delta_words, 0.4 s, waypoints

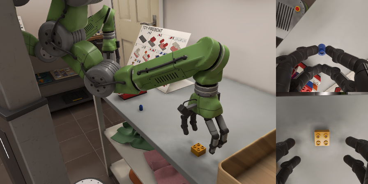R 166 415 515, 0 100 0, -51 0 86, 86, tips 18 -54 147, 18 49 147, -18 48 147, -18 -49 147. L -152 357 1036, 0 100 1, 28 -1 96, 9, tips 18 12 146, 18 -13 146, -18 -4 145, -18 5 144. Base. Camera 469, -3 44 90, 100 7 0

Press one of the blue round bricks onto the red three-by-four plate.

R right 0 close 30t500514500i500481500m500482500r500519500 L right 65 up 3 near 64 cw 9 close 9t500478489i500533480m500529480r500470481 B500500500
